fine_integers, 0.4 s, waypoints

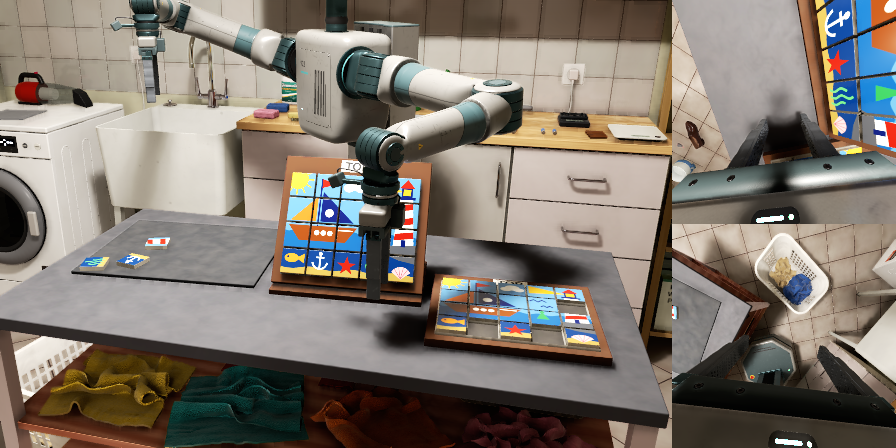R 508 -278 301, 0 0 -100, -36 -93 0, 128. L 400 736 79, 0 0 -100, -73 -69 0, 60. Base. Camera 1040 1654 610, -48 -81 -35, -86 51 0
50844,-27792,30082,30859,-5781,-60,12800,39955,73562,7898,28833,-12422,-51,6015,0,0,0

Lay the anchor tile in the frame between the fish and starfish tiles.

50873,-27782,30069,30882,-5784,-79,12800,52432,62235,8019,28548,-13019,-11,6015,2,-4,-1
